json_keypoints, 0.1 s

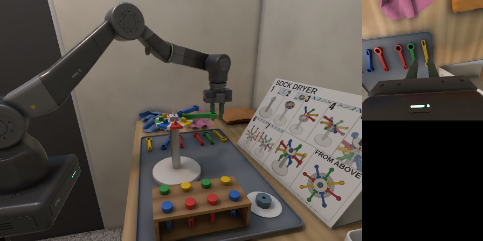R 727 218 101, 0 0 -100, 100 -3 0, 25. Base. Camera 461 -539 396, 13 92 -36, 99 -16 -4
{"arm": {"points": [727.0, 218.5, 221.0, 704.2, 219.1, 101.1, 748.9, 217.9, 101.0]}, "base": [0.0, 0.0, 0.000]}

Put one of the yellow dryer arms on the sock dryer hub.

{"arm": {"points": [735.4, 226.5, 185.8, 713.3, 224.7, 65.8, 757.8, 229.4, 65.9]}}
